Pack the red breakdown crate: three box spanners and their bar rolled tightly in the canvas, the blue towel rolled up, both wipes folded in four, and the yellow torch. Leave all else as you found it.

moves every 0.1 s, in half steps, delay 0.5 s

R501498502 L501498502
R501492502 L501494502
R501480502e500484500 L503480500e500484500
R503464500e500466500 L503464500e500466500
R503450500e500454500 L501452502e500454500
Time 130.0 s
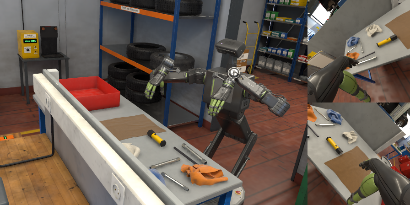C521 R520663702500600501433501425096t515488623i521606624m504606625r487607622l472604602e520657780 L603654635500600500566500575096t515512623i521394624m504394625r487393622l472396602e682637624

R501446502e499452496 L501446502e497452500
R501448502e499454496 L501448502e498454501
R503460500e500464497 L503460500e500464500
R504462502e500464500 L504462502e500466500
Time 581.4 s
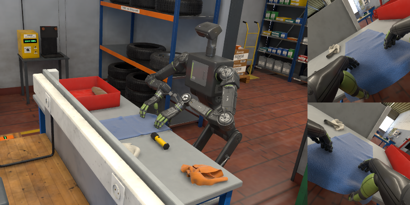C521 R513705715497597477417485447086t515496625i521597626m504597625r487598622l473598606e513672812 L533704682478597506583515553087t515504625i521402626m504403625r487402621l473404606e620671640

Rm500500501 Lm499499501
hold
Rt500497500i500503500m499503501r500503500l500502499 L503506500t500503500i500497500m499496501r500497500l499495498
R504510502497500505500m499504501 L504510502497500505500r500496500
R505516503492500512500t500497500i500504500m499505501r500504500l500503499 L505516503493500513500t500504500i500497500m500494500r500495500l499494497
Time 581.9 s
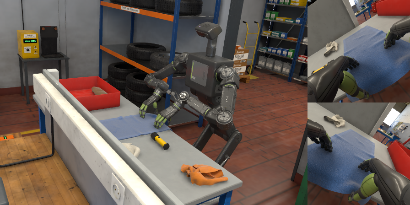C521 R513704715502598481416492447087t515496625i521598626m504598625r488599622l473599605e512671810 L533703682484598510584508554087t515504625i521402626m504402625r488401621l473405607e618670639

R505518503490500516500m500504501 L505518503488500517500r500497500
R504518502488500517500t500498499m500504500r499503500 L504518502488500517500i500499500m500496500r500497500
R500518500490500516500 L500516500490500516500
R497516500490500513500i500503499m499502500r499502500l499503499 L499514498493500513500t500501499i500499499m499498500l500497498
R495512497495500509500 L496512495495500509500t500501500
R493510495497500505500t501498500i500504499r500502500 L493510495497500505500t500502499i500498499r500499500
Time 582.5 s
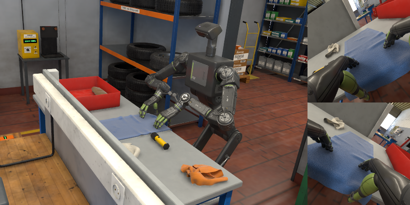C521 R513705715497597478417485447094t515493624i521601626m504602625r488602622l472601604e513672812 L533704682479597507583514553094t515507624i521399626m504398625r488398622l472400605e620671640

R492508494i500504499r500501500 L492508494498500504500
R491506495500500500500r500501500l500501499 L492506494i500494498m500500501l499496498e496494495
R491506495500500500500i500501500m500498500 L489506493
R491506495 L489506493500500500500i500494498m500501501
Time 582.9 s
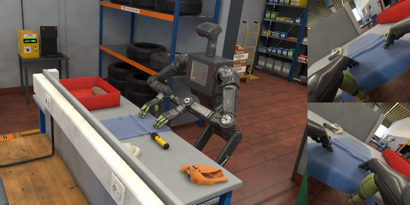C521 R512708714484594469420469449096t514491624i521601626m504606625r487605622l472601604e517675815 L533707682466594498580530551096t515508624i521399626m504394625r488395621l472400605e624674642

Rm500498501
R496506498m500499501r500499500 Li500498499m500503500
Rm500499501 Li500501500m500503500r500501501
R499506498t499501500 Lm500504500
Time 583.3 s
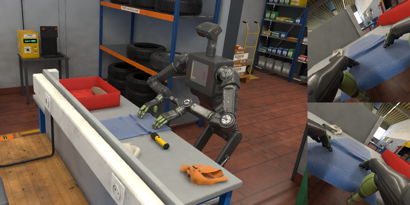C521 R510708713482593468421467449096t515489623i521604625m504607625r487607621l472603603e517676815 L531707680463593497579533551096t515510623i521398625m504393625r488394621l472399604e624674642

Rr500499500 Lm500504501
R500506500t500501500i500497501r500495500l500497502 Lt500498501i500499500m500507501r500505500l500502501
R501506502500500500500t500509503i500491502m500495501r500489500l500493504 L504504502500500500500m500508501r500506500
R503506503498500501500t500515504i500488502m500493501 L505506503t500495501i500502499l500503502
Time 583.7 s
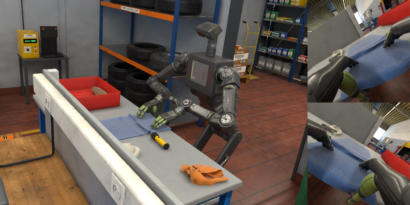C521 R509708712481593467421466449096t515488623i521605624m504605625r487606621l472603602e517676814 L530707680463593496579534551096t515510623i521396625m504393625r488393621l472397603e623674642

R505506503498500501500t500522504i500487501m500491500l501495503 L507506505498500501500t500496501i500501500m500501500r500505500l500503501
R505504503502500499500t500521503i499489501e496496501 L507504505502500499500t500489502i500503501m500503501l500503502
R497498500510500487500t501520503m500493501r500496501l500498501e483486488 L501496502510500487500t501481502i500507502m500506501r500505500l500503501
R491492495515500475500t501518502i500491501m500494501r500495501l500498501 L496488495515500475500t501477502i500510503m500508501
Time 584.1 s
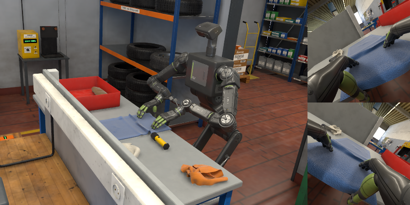C521 R509708712481593467421466450096t515489623i521604625m504605625r487604621l472602603e517676814 L529707680462593496579534551096t515510623i521399626m504395625r488395622l472398603e623674642

R488488494519500469500 L492488494519500469500
R487490493522500467500t500516501i500493500m500495500r500497500 L489488493520500468500i499506501
R487490493522500467500l500499500 L488488492520500468500t500484500
R485492491519500469500t501516501r500498500 L487490490519500469500
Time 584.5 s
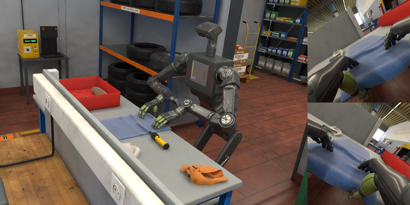C521 R510708713481592467421466449082t515499626i521594626m504599625r488597621l473595607e517676815 L530707680463593496579534551090t515502625i521399626m504396625r488399621l472403606e624674642

R485494491519500469500t501515500i500497500m500496501r500497500l500498501 L486492489519500472500t500489500i500502500r500501500l500500501
R488494492519500472500t500509499i500497500m499497501r500497500l500498501e479478468 L488496492519500472500t500494499i500503499m500504500r500503500l500502502
R491496495518500475500t500505498i500496499m500497500r500497500l500497501e482480471 L491496495517500473500t501494498i500505499m500504500r500505500l501505502
R493498495514500479500t500506498i500495499m500496500r500496500l500495501e488486476 L493498495514500479500t501493498i500506499m500504500r500505500
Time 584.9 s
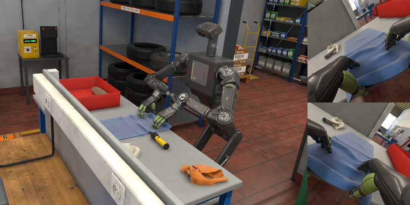C521 R510705713501598480416489446076t515501626i521588627m504596625r488594622l472594607e512672810 L530704680482598509584510553079t515497626i521406627m504400625r488402621l472403606e618670639

R496502498507500487500t500508498i500492499m500494500r500492500l500493501 L497502497507500487500t501491497i500510498m500510500r500512500l500511502
Rt499485499i500509500m499502501r499502500l501500500 Lt500497499r499512500l499508501
Lt499520500i501494499m499500500r499501500l499500500
Rm499506501r499507500l500503500 L505504503502500499500m499495500r499495500l500493499
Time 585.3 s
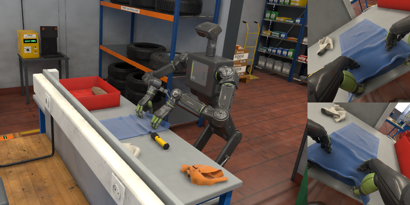C521 R507702711520598492417513446055t516517626i521583627m504590625r488590621l472592608e507667803 L528701678502598521584487553058t515482626i520411627m504407625r488405621l472403606e610666638

R503506503502502499500i500504499m500505501r500506500 Lm499493501r500492500
R501506502m500505501l499502500 Li500497500m500494501r500494500
Lt500502500m500495501r500495500
R500500500500500500500 L500500500500500500500m500495501
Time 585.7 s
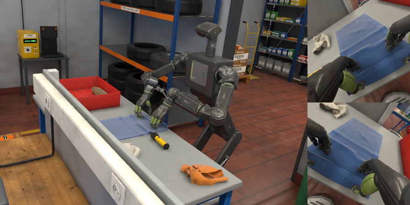C521 R506701710527596497418521447046t516521625i521579626m504585625r488585621l473586609e505665800 L527700678509596526582478552041t516474623i520421625m505415625r488415621l473416610e607664638

Rm500505501
Lm500496500
hold
Rr500500501 Lr500500501
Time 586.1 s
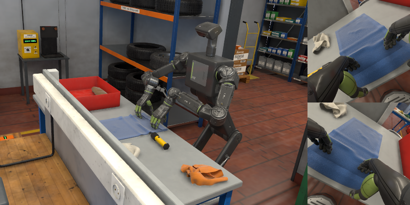C521 R507701711527596497418522447069t515504624i521589625m504588625r488591621l472590609e505665800 L527700678509596526582478552069t515495624i521411626m504412625r487410621l473409609e607664638

Rt500497500i500502500m499505500r500502501l500504498 Lt500503500i500497500m500495500r500497501l500497499
R503504503m499506500 L504502502m500495500
R505504503498500501500t500495500i500505500m499508499r499504500l500506498 L507504502498500501500t500505500i500495500m500493500r500495500l500495498
R507506505m500508500r499505499l499506498 L507506502498500504500m500493500r500495499
R507508505500500503500t500495500i500505500m500509499r500506499l499507497 L508506504t500505500i500495500m500492500r500493499l500496498
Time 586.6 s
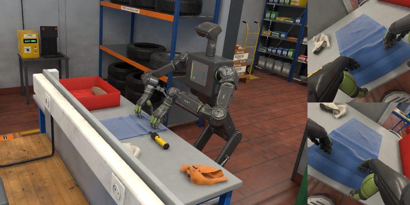C521 R507701711527596497418521447071t515504624i521590625m504591626r488592622l473590609e505665800 L527700678509596526583478552071t515496624i521411626m504409625r487408621l473409609e607664638

R508508506498500504500i500504500m500508500r500507499 L508508504498498504500t500504500i500496500m500492500r500493499l500497498
R509510508497502505500t500496500i500504500m500509500r500507499l500504498 L509510505497498505500t500504500i500496500m500492500r500493499l500496498
R509512508495502507500m500508500 L512510506497498505500m499493500
R512512508495500507500t500497500i500503500m500508500r500505500l499505498 L513512507495500507500t500503500i500497500m499493500r500495500l499495498
R514514511495500509500r500503500 L515514509493500511500l499496498
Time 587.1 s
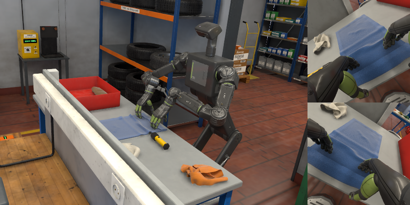C521 R507701711526596496418520447080t515500624i521594625m503595625r487595622l473593608e506665801 L528700679508597525583480552080t515500624i521406626m504404625r488405622l473405607e608664638

R516516513493500513500m500504500 L518516509491500515500r500499500
R516518513490500516500r500499500 L518516509490500516500m499499501r500501500
R517518512487502519500t501501500i500498500m499496501r500496501 L518518509490498519500t500499500i500502500m499504501r500505501l500499500
R517518512485502523500m499493501r500495501 L518518509486498521500t500495501m500504501r500508501l500501500
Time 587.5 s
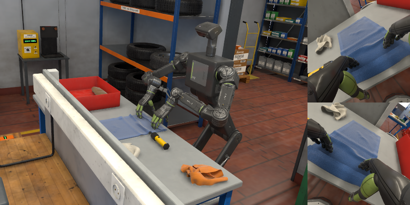C521 R509701712521597493416514447090t515495624i521599625m504601625r487603621l473597606e507666803 L530700680503597523583485553091t515505624i521401626m504398625r488397621l473403606e610665638

R516518510485500523500t500502500i500497500r500493501l500498501 L519518510485500523500t500498500i500502500m500506501r499505501l499500500
R513518510485500523500m500493501 L516518510486500524500t500499500m500507501r499504500
R513516507486500521500t500504500i500496500m500493501r500494500l500497501 L512516508486500521500t500498500i500504500r499505500l500502501
R511514507488500517500i500497500m500493501r500495500l500498501 L511514507488500517500m500506500l501500500
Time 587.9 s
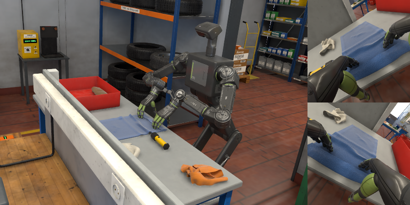C521 R511703714511599486416502446096t514493624i521601625m505609624r488606621l472600605e509669807 L532702681492598515585498553096t515507624i521399626m504392624r488394621l473401605e615668639

R509510505490500513500t500504500i500495500r500494500 L509510505491500515500t500496500i500504500m500510500r500506500l501500500e517508505
R507508505493500511500t500503500m500494500r500495500l500497502 L507508505494500512500t500496500i500504500m500506500r500506500l500500501
R507506505494500508500t500505500i500495500m500490500r500494500l501498501 L505506503496500508500t500496500i500504500m500506501r500506501l500505502
R507506505495500507500m500495500r499494501l501496502e505500506 L505504503496500508500t500496500i500504500m500506501r500506501l500504502
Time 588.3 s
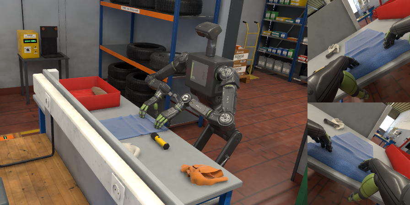C521 R513706715493597475417480447091t515495624i521598625m504604625r488601621l472599605e514673813 L534705682475597504583519553091t515504624i521401626m504395625r488399621l472401605e622672641

R507504502495500507500t500504500i500494500m500494500r499494501l500495502 L505504503496500508500t500496500i500504500m500511501r500506501l500505502
R505504503495500507500t500504500m500494500r500494500l500496502 L505506503495500507500t500496500i500504500m500505500r500505500l500503501
R505504503495500509500t500501500i500498500m500499500l500496501 L505506503494500508500t500499500i500501500m500504500r500502500l500501500
R501502502492500512500i500502500m500496500r500499500l500501500 L501502502493500513500t500496500i500502500m500501500r500505500l500503501
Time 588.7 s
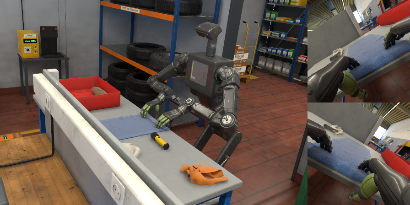C521 R514708715482593468421467449082t515500625i521594625m504599625r488596621l472597606e518676816 L535707683463593497580533551082t515501625i521406626m504402625r488404621l472401605e626675642

R497498497489500514500t500496500i500505501m500500501r500504500l500505498 L496498498493500516500t500494500i500503500m500502500l500503501
R493494495492500512500 L495494497492500512500t500496500i500502500r500503500l500502501
R492492494495500507500t500495500i500504500m500503500r500505500l499507498 L493494495495500507500t500503500i500497500m500498500r500496500l500496499
R492494494500500500500t500496500i500503500m500503500r500504500l499506498 L491496495500500500500t500510500i500492500m500496500r500491500l500492497
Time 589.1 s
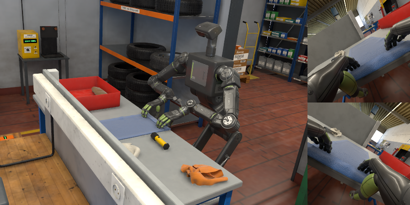C521 R514708716477590464423460451071t515504625i521588625m504593625r487591622l472591609e519676818 L535707683458590494578540549072t515496625i521411626m504407626r488409622l473408608e628676643

R493496495503500495500t500494500i500505500m500506500r500505500l499507497 L491496495503500495500t500507500i500495500m500499500r500494500l500495498
R493498495505500493500i500504500 L492496496505500493500t500509500i500492500m500495500r500492500l500493497
R491498495506500492500t500495500i500505500m500505500r500505500l500504498 L493496495506500492500t500506500
R492498496505500491500m500504500 L493498495505500491500t500507500i500493500m500493500r500493500l499494497
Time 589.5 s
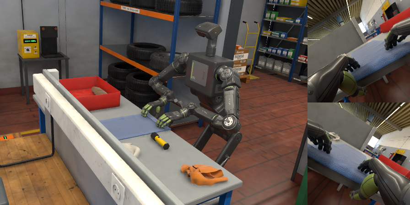C521 R513708715469586459426451453073t515503625i521591626m504591625r488591621l473590609e521678819 L534707682450586489574549547066t515492625i521413626m504409625r488413622l473411609e630677644

R493498495505500491500t500497500i500504500m500504500r500504500l500504498 L493498495505500491500t500505500m500494500r500495500l499496498
R493500495507500489500 L492500496507500489500i500497500
R495500497508500488500i500499500m500500499r500501500l500501500 L492500496508500488500i499500500m500499500r500499500
R495500497510500487500t500501500i500499500r500499500 L495500497510500487500r500501500e481486490
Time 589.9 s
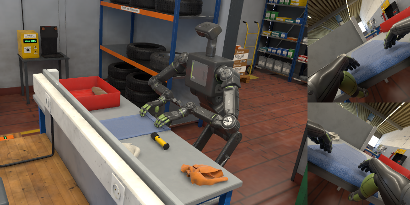C521 R511707714470587460426453453086t515496625i521597626m504597626r488598621l472597606e520677817 L532706681452587490575547547079t515500625i521406626m504406625r488405622l473406607e628676644

R496500498509500485500t500504501i500501500r500496500l500497502e481486487 L497500497509500485500i499500500m500499500r500502500l500501500
R499500498505500491500t500511502i499500500m500498500r500495500l500497502 L499502498505500491500t500495501i500502500m500501500r500505500l500503501
Rt500515503i500498501m500497501 Lt500490502i500504501m500503500
R500504500502500499500t500512502i500498500 L503504500
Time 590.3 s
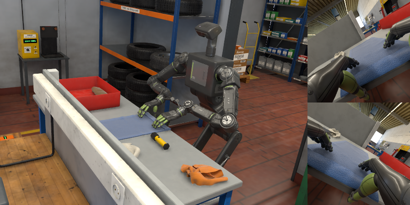C521 R509708712477591465422461451095t515492624i521602626m504602626r488602621l472601604e517676815 L530707680458591494578539549094t515508624i522399626m504398626r488398622l472401605e625675642

Rt500509502i500499500 Lt500493501r500504500
Rt500507501m500497501 Lt500496500i500501500
Rr500497500l500499500 Lt500498500
Rt500505501i500501500m500498501 Ll499497499
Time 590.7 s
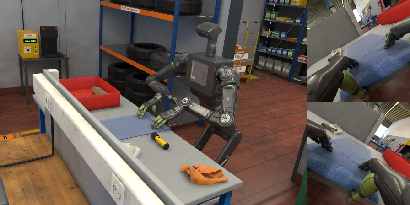C521 R509707712485594469419471449092t515493624i521599626m504601625r488600621l472599605e514673813 L529707680466594499581529551094t515507625i521399626m504397625r488399622l473404606e622673641

R498506501t500504501 L502506499t500499501r499504500l499498499
R501508502500500500500t500509501i500499500m500497500 L503508500t500494501i500503500m500503500
R503508503t500516502i500494501m500495500 L504508502500500500500t500491502i500504501m500504501
R504508505498500501500t501522502i499491502m500493501 L508508504498500501500t500484501i500507501m500505501
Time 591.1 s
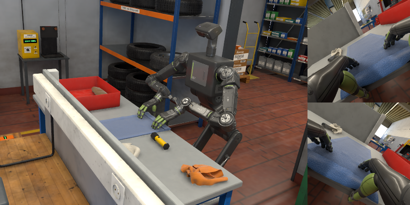C521 R509707712485594470419471449090t515494625i521598626m504601625r488599621l472598606e514673813 L530706680466594499581530551089t515503625i521401626m504398625r488401621l473407608e622673641

R505508503497500503500t501522502r500497501l500500501 L508508504497498503500t501480501i500509501m500506501r500503501
R504508505498502504500i500492501m500493501 L505508503498498504500m500506501
R503508503500502503500 L504508502498500504500t500483500i500507500m500506500r500503501
R501508502500500503500 L504508502i500507501m500506500r500504500l500501501
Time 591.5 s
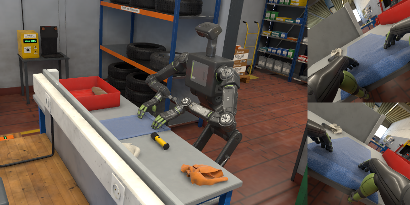C521 R509708712484594469420470449091t515494625i521599626m504601625r488598621l472596606e515674813 L529707680466594499581530551089t515504625i521402626m504399625r488402621l472405607e622673641

R501508502498500504500t501516500r500498500l500499501 L504508502498500501500t501485499i500507500m500506500r500504500l500502501
R497504500503500495500 L499504498503500495500t501486499m500506500r500505500
R492496496512500480500i499495500m499496500r500498500 L495496494512498480500t501486499i499507500l501503501
R488492494519502472500m499495500r500498500l500499500 L491490492519498472500t501485499i499508500m500507500r500505500l501503501
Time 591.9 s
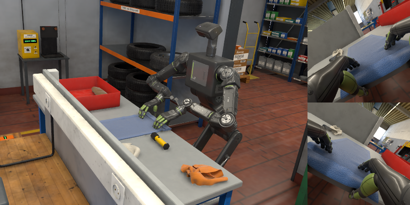C521 R511708713482593467421466449080t515501626i521595627m505598625r488597621l472597606e516675815 L531707681463593497579534551077t515496626i521407626m504402625r488403621l472405607e624674642

R488490494520502471500t500514499r500498500 L491490492520500468500t501485499i499509500m499507501r500506500l500504501
R488492494519500469500i500495500m499495500r500498500e473474473 L491492492519500469500t501484498m499507500r500506500e465472485
R488492494519500469500r500498500l499501500e473472473 L491492492519500469500i500507499m499507500l500503501
R488494494520500471500t501515499i500495500m500495501r500497500l499501500 L489494493517500470500t501483497i500506499m500507500r500505501l500503500
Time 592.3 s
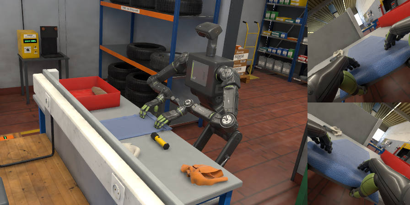C521 R512708714481592467421466449074t515506626i521593627m505597625r488596622l472595607e516675815 L532707681462592496579535550070t515492626i521409626m505405625r488406621l472406608e625674642

R488496494519500472500t501511499m500495501r500495500l499499500 L489496493517500473500t500486497i500508498m500510500r500510500l500509500
R495500497514500479500t501511498i500493499m500491501r500491500l500494501 L495498497514500479500t500494499i500507499m500510500r500512500l500511500
Rt500507498i500492498m499490500r499490500l500491501 Lt499500501i500504500r500511500l500510500
R505506503t500503499i500494498r499490500l500491500 Lt499504501i500502501m500505501r499509500l500507500
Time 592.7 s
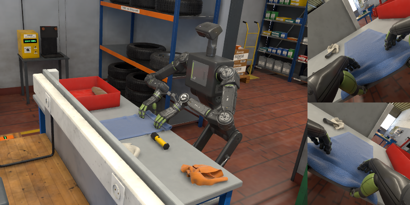C521 R511705713497597478417485447071t515507626i521590627m505595625r488594621l473591608e511671810 L532704681479597507583514553064t515491625i521415626m505408625r488409621l472410609e618670639

Rt499501499i500495499m500491500r500489500l500490500 Lm500503501r499506500l500505500
Rt499497501i500498500r500491500l500492500 Lt499503500m500503501r500505500l500504500
Rr500493500l500494500 Lr500504500l500503500
Ri500499500m500498501r500495500l500496500
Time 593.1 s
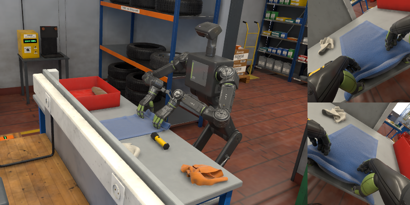C521 R509702712517598490416509446050t516521625i521583627m505588625r488588621l472589609e507666805 L530702680498598519584491554035t516472622i521425624m504419624r488419621l472419609e612665638

Rt500501500i500499500m500498501l500497500
Rt500501500r500497500 Ll500501500
Ri500499500m499498501r500497500l500498500 Lr500501500
Ri500499500 Lt500501501
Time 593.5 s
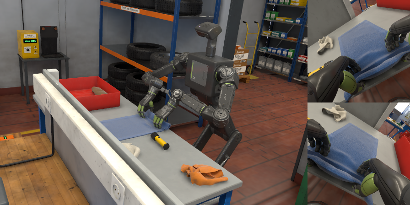C521 R509702712518598491416510446037t515525623i521576625m504577624r488576621l472577609e507666804 L530702680499598520584490553035t515476623i520427625m504425624r487428621l472427609e611665638

Rl500498500
Rm500499500r500498500 Lm500500501r500501500
Li501501500r500502500l500501500
Rl500499500 Lm500501501
hold
Rm500500501 Lt500499500l500501500
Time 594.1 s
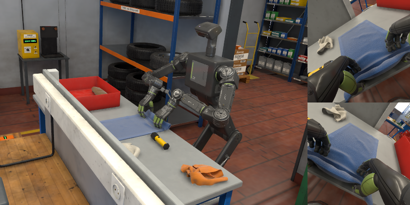C521 R509702712518598491416510446035t515523624i521574625m504573625r488570621l472572609e507666804 L530702680500598520584489553036t515478624i520427625m504427624r488431621l472429609e611665638

Rt500499500 Lr500501500
R501504502503500497500t500497500i500501500m500502501r500502501l500503500 L502504499503500497500t500502500i500498500m500498501r500498500l500497500
R497504500503500495500t500495500i500503500m500504501r500507501l500507500 L499502498503500495500t500504500i500497500m500496500r500494500l500493500
R496504498t500488500i500509500m500511500r500512501l501512500 L497502497t500512500i500489500m500489501r500485500l500484500
R496504498t500494500i500504500m500508501r500511500l500509500 L496504498t500505500i500496500m499493501r500490500l501492500
R496504498502502499500t500489500i500509500m500515501r500516500l501510500 L495504497502500499500t500511500i500490500m499485501r500483500l501491500
R495504497t500496500i500503500m500510501l500505500 L495504497t500503500i500497500m499490501r500490500l500497500
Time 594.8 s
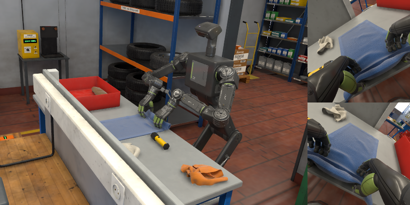C521 R509703712518598491416511446035t515523624i521574625m504572625r488569621l472570609e507666804 L530702680500598520584489553035t515477624i521428625m504428625r488432621l472431609e611665638

R495504497t500491500i500509500m499517500r499518499l501506500 L495504494t500509500i500490500m500482500r500484500l500491499
R495506497t500497500i500503500m499512500r499512499l500503500 L495506494t500503500i500496500m500488500r499490500l500496500
R495506497t500493500i500507500m499516500r499515498l500507498 L496506495500498500500t500508500i500492500m500483500r499486499l500494499
R495506497m500513500 L496506498m500487500r499489499l500496499
